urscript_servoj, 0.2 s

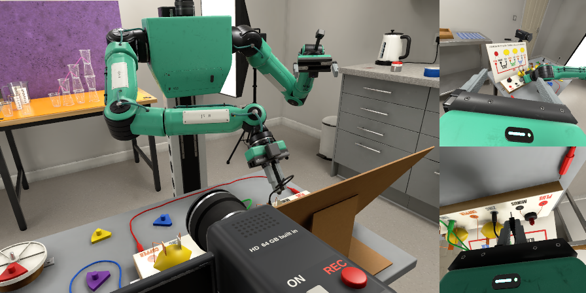R joints 64 8 -83 83 26 -74 71, 686 87 84, 64 9 -76, -15 99 0, 11. L joints -13 46 29 142 -110 49 -4, 475 324 339, 85 -49 -18, -50 -86 -2, 110. Torso joints 614. Camera 1319 -284 507, -88 28 -38, 32 95 -3
servoj([1.1197, 0.1371, -1.4473, 1.4556, 0.4576, -1.2988, 1.2351]) # right
rq_move(228) # right
servoj([-0.2351, 0.8029, 0.5063, 2.4832, -1.9114, 0.8499, -0.0670]) # left
rq_move(0) # left
set_torso([0.614])

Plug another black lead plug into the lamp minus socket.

servoj([1.1001, 0.1220, -1.5100, 1.4529, 0.2362, -1.2136, 1.3465]) # right
rq_move(254) # right
servoj([-0.2343, 0.8033, 0.5054, 2.4836, -1.9127, 0.8503, -0.0657]) # left
